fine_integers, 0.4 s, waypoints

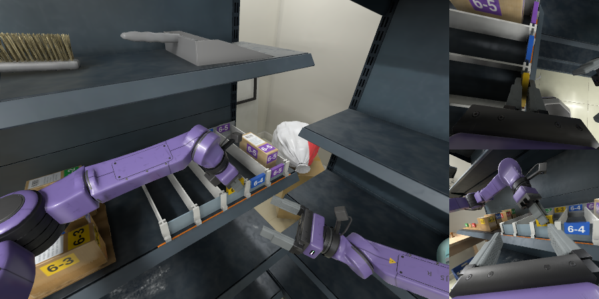R 473 -119 967, 40 90 15, 91 -41 0, 94. L 584 -33 966, 28 -42 -87, -83 -56 0, 15. Base. Head 0 34. Camera 139 0 1401, 82 0 -57, 0 -100 0
47251,-11893,96708,-13739,-8948,-16055,9360,58443,-3326,96569,24855,-13280,6674,1488,0,0,0,8,6017

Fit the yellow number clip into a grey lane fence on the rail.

47251,-11897,96705,-13739,-8950,-16055,9400,58449,-3353,94432,24857,-13280,6678,1002,-5,-1,4,-1,6015
